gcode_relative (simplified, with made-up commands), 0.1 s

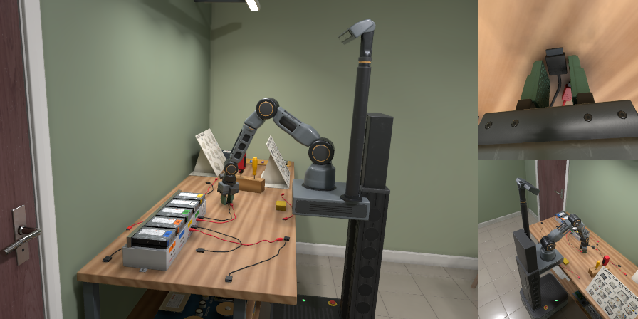R 505 -81 15, 11 -13 -99, -75 -67 0, 27. Base. Camera 216 1671 598, 13 -97 -20, -99 -14 3

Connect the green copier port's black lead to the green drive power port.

G91 G1 X0.1 Y0.4 Z0.1 A0.0 B-0.1 C0.0 S0.0
